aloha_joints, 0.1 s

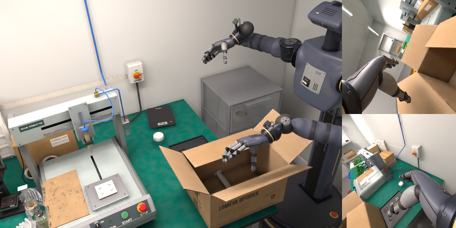R joints 79 72 -43 134 -118 92 -52, 495 -276 1247, 62 50 -61, 56 -82 -11, 96, tips 15 -12 123, 21 106 124, 4 106 125, -13 107 122, -28 104 102. L joints 86 55 -85 101 31 -51 36, 690 269 1101, 54 28 -80, -81 42 -40, 96, tips 15 13 123, 21 -106 124, 4 -106 125, -13 -107 122, -28 -104 102. Torso joints 720. Camera 1188 975 1939, -27 -77 -58, -92 38 -7
[1.503, 0.953, -1.478, 1.771, 0.549, -0.884, 0.623, 1.00, 0.015, 0.013, 0.123, 0.021, -0.106, 0.124, 0.004, -0.106, 0.125, -0.013, -0.107, 0.122, -0.028, -0.104, 0.102, 1.377, 1.260, -0.752, 2.343, -2.067, 1.612, -0.900, 1.00, 0.015, -0.012, 0.123, 0.021, 0.106, 0.124, 0.004, 0.106, 0.125, -0.013, 0.107, 0.122, -0.028, 0.104, 0.102, 0.720]

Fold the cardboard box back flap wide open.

[1.453, 0.965, -1.430, 1.799, 0.549, -0.892, 0.760, 1.00, 0.015, 0.013, 0.123, 0.021, -0.106, 0.124, 0.004, -0.106, 0.125, -0.013, -0.107, 0.122, -0.028, -0.104, 0.102, 1.377, 1.259, -0.752, 2.343, -2.068, 1.612, -0.900, 1.00, 0.015, -0.012, 0.123, 0.021, 0.106, 0.124, 0.004, 0.106, 0.125, -0.013, 0.107, 0.122, -0.028, 0.104, 0.102, 0.720]
